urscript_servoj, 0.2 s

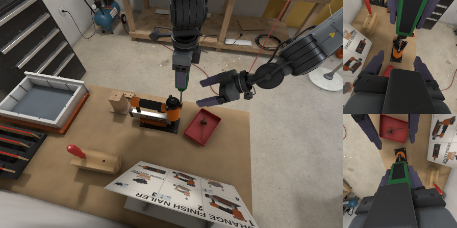R joints 107 -7 -111 104 -63 11 110, 337 86 1155, -1 0 -100, 100 1 -1, 46. L joints 73 73 -112 121 -23 20 41, 335 162 1094, 0 -82 -58, -100 0 0, 84. Torso joints 628. Base. Camera 717 141 1544, -51 -13 -85, -22 98 -2
servoj([1.8707, -0.1226, -1.9374, 1.8167, -1.1072, 0.2002, 1.9222]) # right
rq_move(130) # right
servoj([1.2802, 1.2775, -1.9551, 2.1060, -0.3982, 0.3437, 0.7143]) # left
rq_move(26) # left
set_torso([0.628])
set_base([0.000, 0.000, 0.0000])

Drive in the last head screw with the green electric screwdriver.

servoj([1.8601, -0.1251, -1.9472, 1.8191, -1.0998, 0.1781, 1.9346]) # right
rq_move(156) # right
servoj([1.2809, 1.2799, -1.9552, 2.1087, -0.3989, 0.3428, 0.7138]) # left
